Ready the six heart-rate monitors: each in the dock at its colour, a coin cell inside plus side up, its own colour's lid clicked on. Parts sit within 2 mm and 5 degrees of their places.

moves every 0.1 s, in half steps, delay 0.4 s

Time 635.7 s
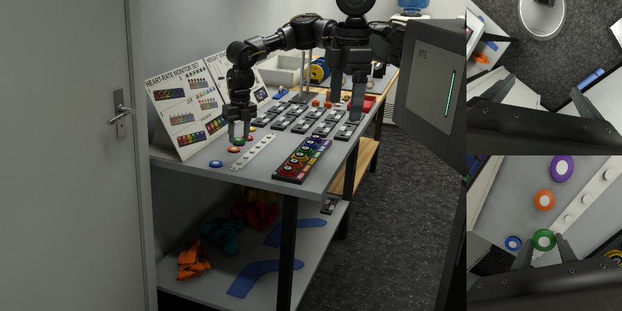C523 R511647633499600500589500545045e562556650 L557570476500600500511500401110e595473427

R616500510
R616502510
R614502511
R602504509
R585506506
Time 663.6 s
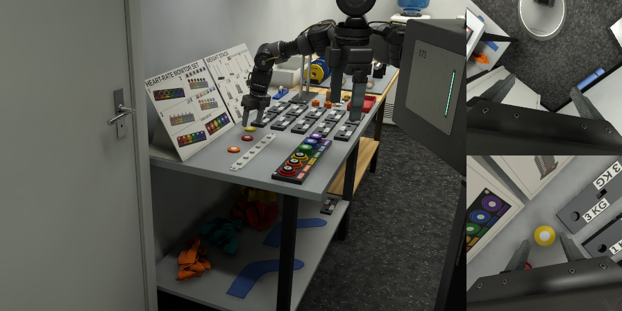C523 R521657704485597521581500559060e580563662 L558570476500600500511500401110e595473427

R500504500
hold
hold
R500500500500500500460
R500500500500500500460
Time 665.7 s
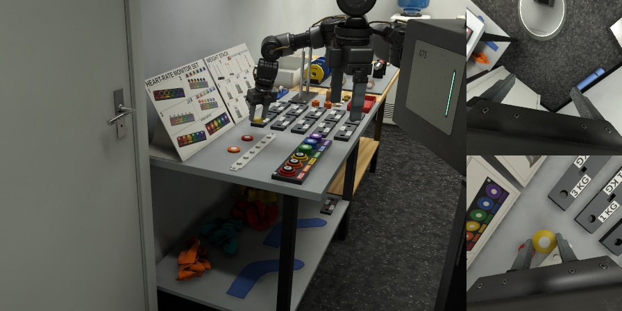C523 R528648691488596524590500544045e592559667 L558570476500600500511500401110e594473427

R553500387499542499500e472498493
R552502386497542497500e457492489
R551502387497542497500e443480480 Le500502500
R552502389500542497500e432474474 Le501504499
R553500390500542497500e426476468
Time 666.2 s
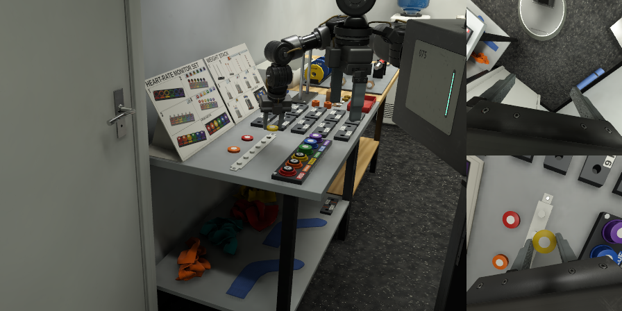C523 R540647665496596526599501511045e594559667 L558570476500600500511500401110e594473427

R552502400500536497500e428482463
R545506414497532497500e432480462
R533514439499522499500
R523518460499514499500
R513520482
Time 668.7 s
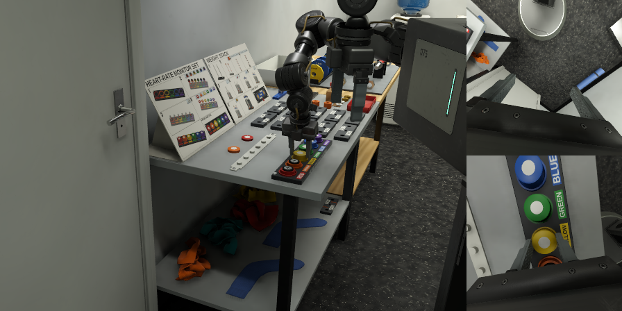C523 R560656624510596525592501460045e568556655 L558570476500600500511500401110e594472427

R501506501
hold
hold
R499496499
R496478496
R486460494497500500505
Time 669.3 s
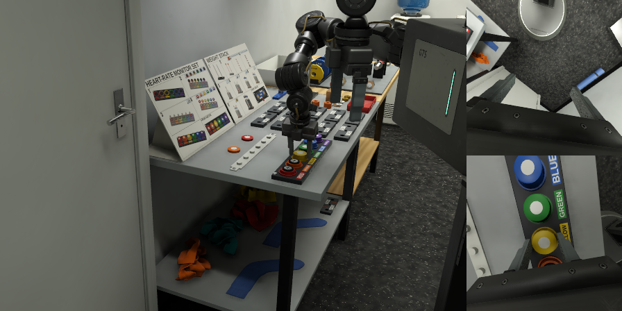C523 R560656624510597524592500460055e569556655 L557570476500600500511500401110e594472427

R462454503494500503500
R436460519493500504500
R415476535490500504500e519478512
R404492546488500505500 Le504504502
R398500549488500505500
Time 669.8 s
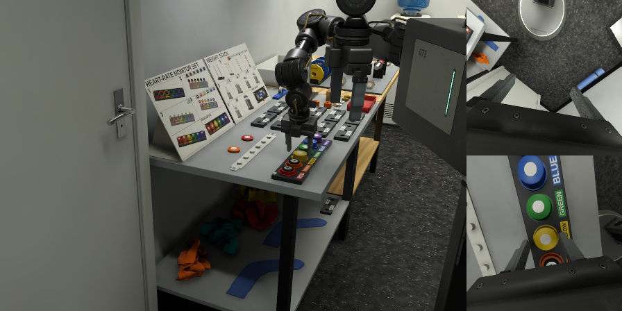C523 R559651624510597522592500460060e570555656 L557570476500600500511500401110e594472427

R396502550488500505500
R396500550488500505500e481494488
R396500550490500507500e471494481 Le499500501
R396500550490500507500e463496477
R399502547490500507500e454502469
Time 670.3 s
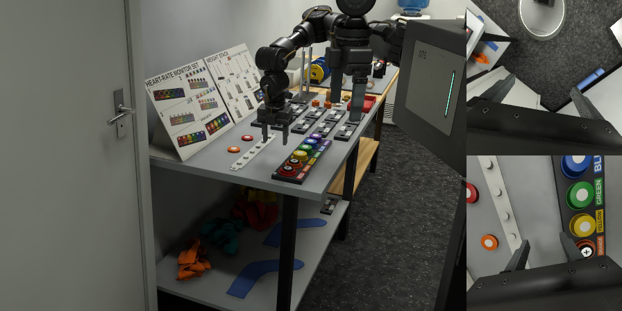C523 R537647633507599513592499460060e573551658 L557570476500600500511500401110e595473427

R414518542490500507500
R430530533491500505500
R458538520496500504500e473536476
R483538508497500503500
R499530501
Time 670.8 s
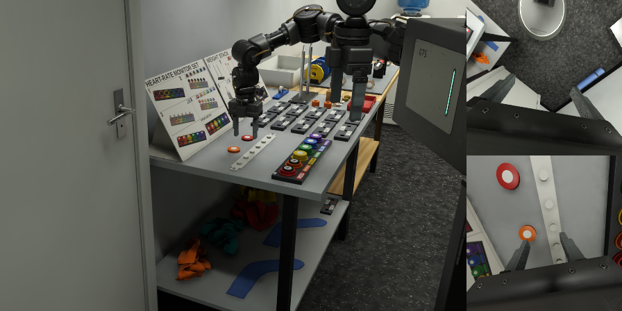C523 R512648645502600503592499460060e565551653 L558570476500600500511500401110e594472427

R500516500
R500506500501500501500
hold
hold
hold
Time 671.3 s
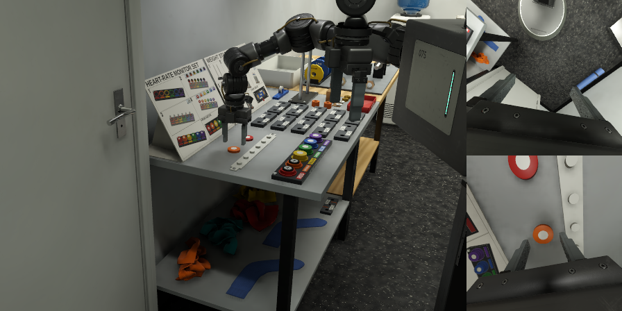C523 R504656649500600499592499460060e559557647 L557570476500600500511500401110e595473427

R500510500
R499520501
R499528501
R499528501
R499522499
R500512500
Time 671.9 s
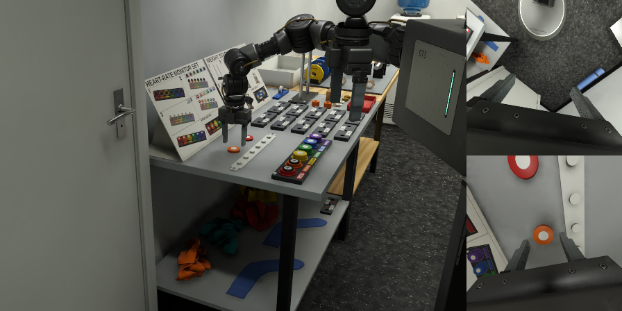C523 R504656649500600500592500460060e559558647 L557570476500600500511500401110e595473427

R500506500
hold
hold
R500498500500500500460
R500498500500500500460
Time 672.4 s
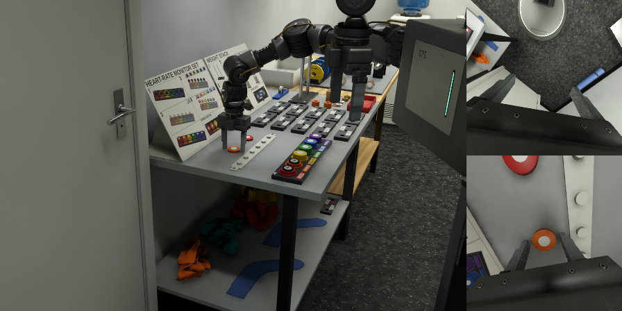C523 R504662649500600500592500460060e557561646 L557570476500600500511500401110e595473427

R500498500500500500460
R500500500500500500460
R500496500500500500490
R501478499500500500490
R503452497500500500490
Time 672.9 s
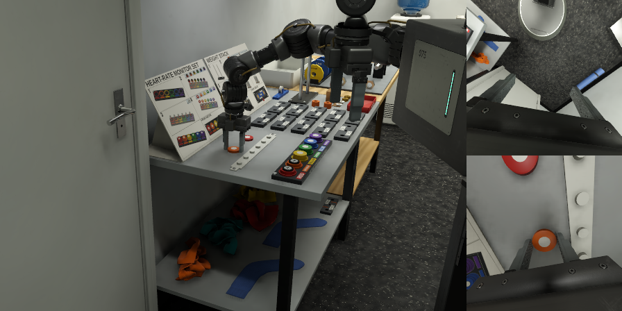C523 R504662649500600500592500460045e557562646 L557570476500600500511500401110e595473427

R516432485
R534426471
R560446453
R581472438
R593492427e557494537
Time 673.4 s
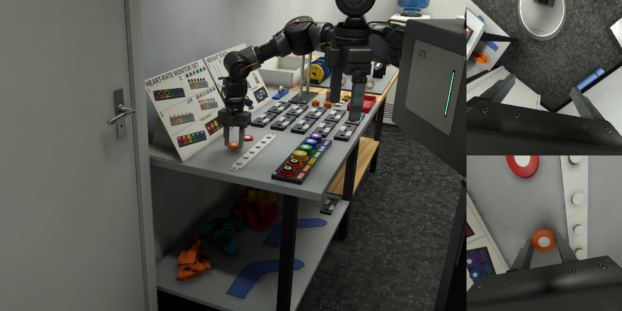C523 R504657649500600500592500460045e558559647 L557570476500600500511500401110e595473427

R596498421e548494531
R596500421
R595502423
R595502423
R593502424
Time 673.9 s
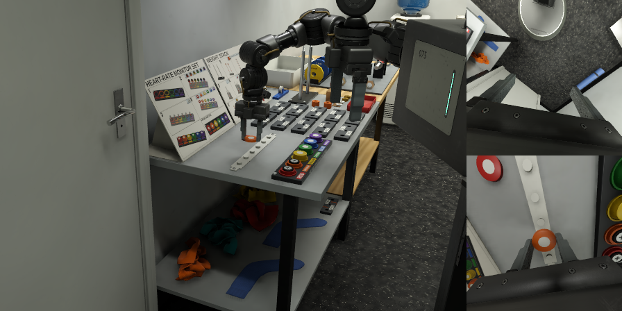C523 R521647636499600500592501460045e571553657 L558570476500600500511500401110e595473427

R589502431
R576506440
R554514455
R534522471
R517520486
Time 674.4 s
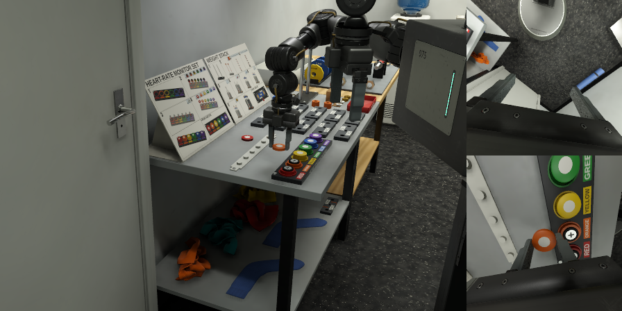C523 R544647617499600500592501460045e578554661 L557570476500600500511500401110e595473427

R507512496
R501506499
R500502500
hold
hold
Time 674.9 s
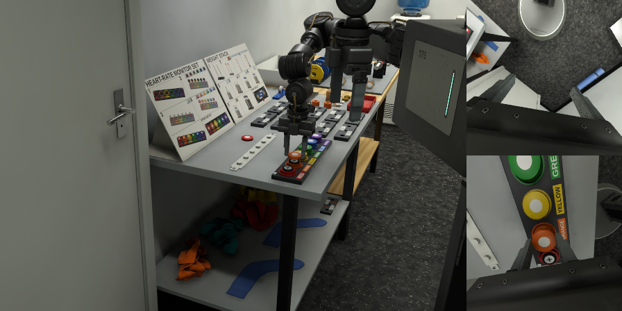C523 R554651609500600500592500460045e576557660 L557570476500600500511500401110e595473427

R499504501
R499510501
R499514501
R499514499
R500514500
R500514500
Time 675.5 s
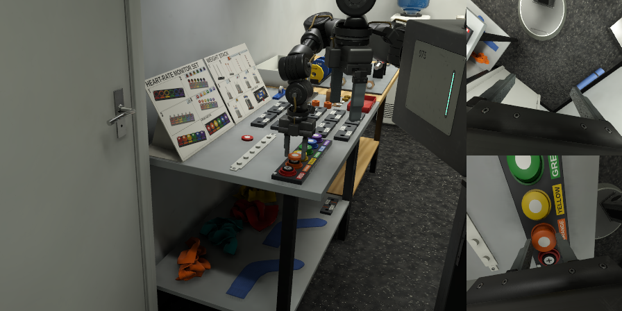C523 R554652609500600500592500460045e576557660 L557570476500600500511500401110e595473427

R500514500
R500516500e493502496
R501522501e494502497
R501526501
hold
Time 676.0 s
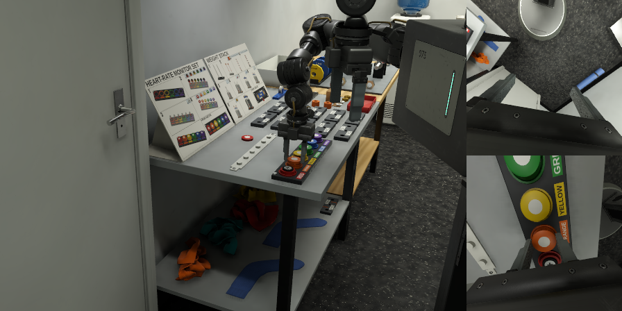C523 R553655609500600500592500460045e575559659 L557570476500600500511500401110e595473427

hold
hold
R501514501
R501508501499500499510
R501506501
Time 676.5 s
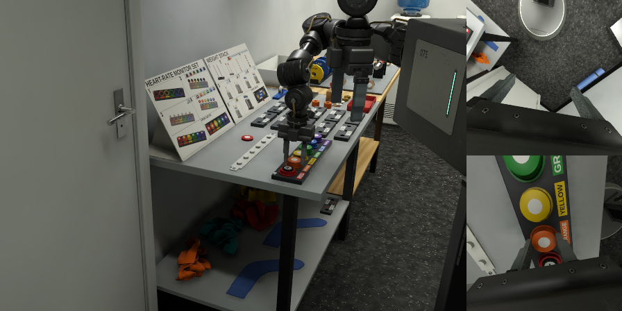C523 R553656609499600500592501460045e574558659 L558570476500600500511500401110e594472427

hold
hold
R500494500
R497476503
R492456512500500500505
R479454539
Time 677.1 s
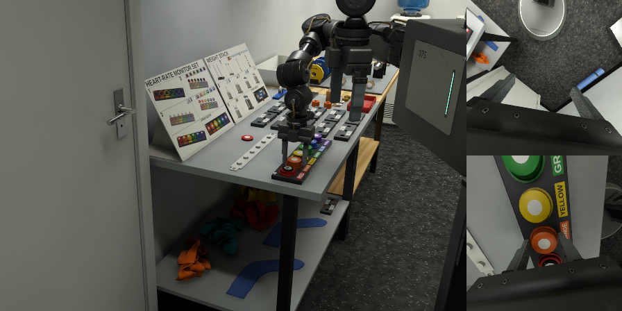C523 R554657609500600499592500460055e574559659 L557570476500600500511500401110e595473427

R467464567
R453480590
R448492603
R444500607
R444500607
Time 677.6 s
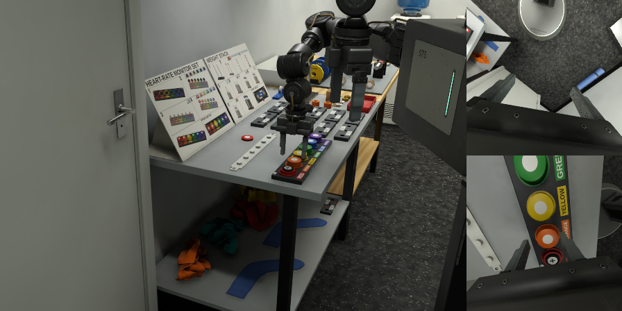C523 R552650612500600499592500460060e578556661 L557570476500600500511500401110e594472427

R445500608
R445500608
R444502607e478492491
R441502607
R441500607
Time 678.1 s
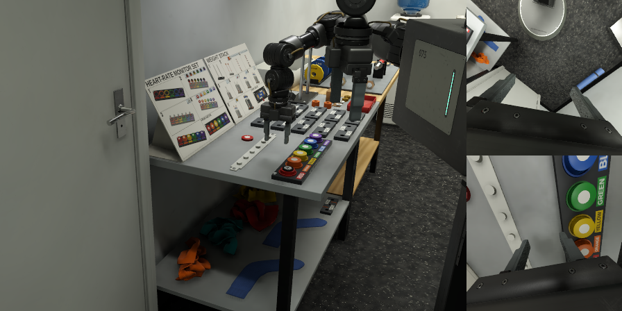C523 R539648637501600499592499460060e587555665 L557570476500600500511500401110e594472427

R444502607
R451514595
R458526578
R474538546
R487540521
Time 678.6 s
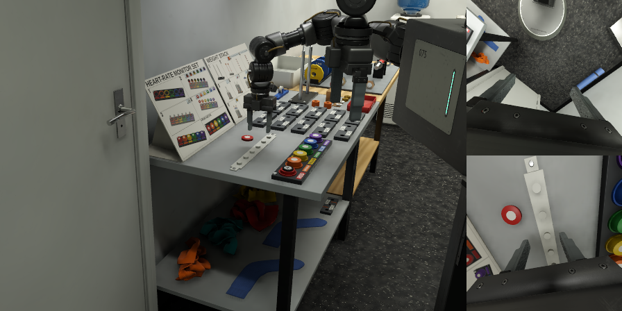C523 R525648663501600498592499460060e581555662 L557570476500600500511500401110e594472427

R497532506
R499516501
R500506500
hold
hold
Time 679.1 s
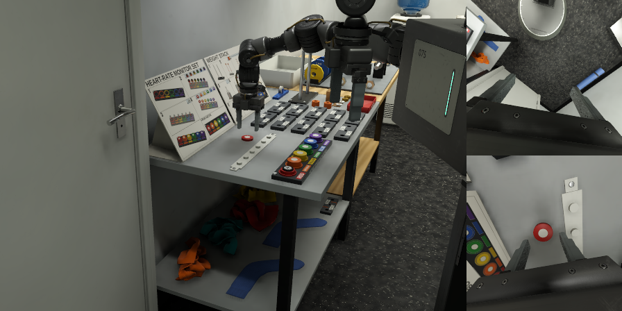C523 R517654679501600499592499460060e568559655 L557570476500600500511500401110e594472427

hold
R499508499
R499518499
R499528499
R500530500
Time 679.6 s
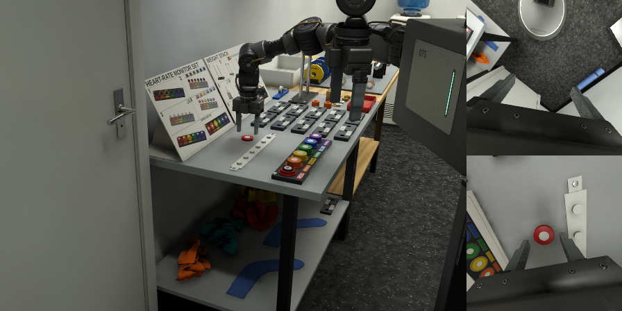C523 R517656679500600499592499460060e567561654 L557570476500600500511500401110e594472427

R500522500
R500512500
R500504500
hold
hold
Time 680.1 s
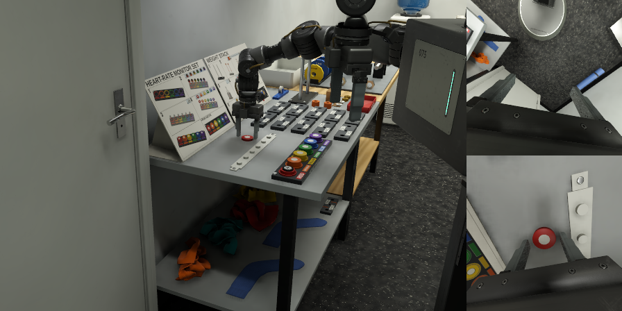C523 R517661679500600499592499460060e566564653 L557570476500600500511500401110e594472427

R501500499500500500460
R501500499500500500460
R500500500501500501460
R500500500501500501460
R501500501500500500490
R500500500500500500490
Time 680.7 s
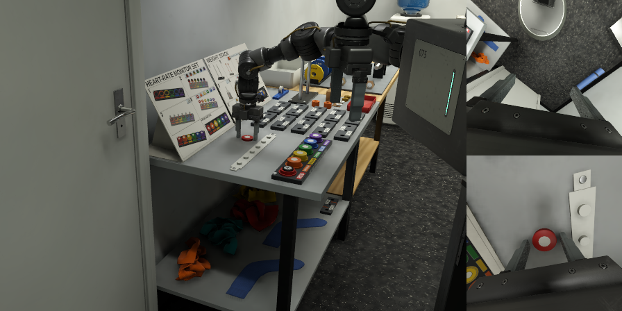C523 R517662679500600499592500460060e565565652 L557570476500600500511500401110e594472427

R500496500500500500490
R500476500
R503452497
R508430479e530448524
R516426455
